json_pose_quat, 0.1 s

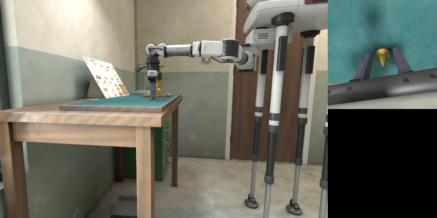R 749 315 844, 1 0 -100, 18 -98 0, 46. Base. Camera 478 1279 894, 21 -97 -12, -98 -22 0
{"arm": {"position": [0.749, 0.315, 0.844], "rotation": [0.001, 0.996, 0.091, 0.003], "gripper": 0.046}, "base": [0.000, 0.000, 0.000]}

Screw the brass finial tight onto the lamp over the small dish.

{"arm": {"position": [0.749, 0.315, 0.835], "rotation": [0.000, 0.996, 0.091, 0.004]}}
